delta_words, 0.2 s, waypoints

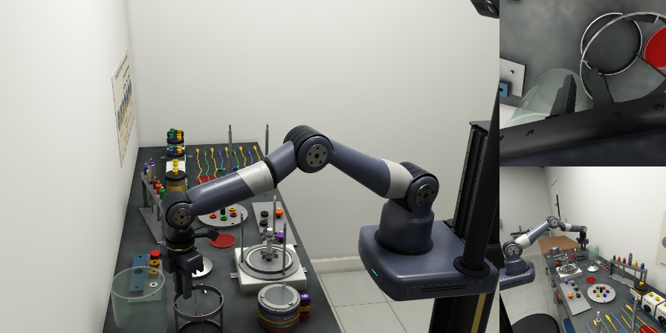R -159 746 971, 0 100 0, 71 0 -71, 22. Base. Camera 1713, 0 39 92, 100 0 0

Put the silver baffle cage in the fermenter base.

R left 1 down 1 B500500500
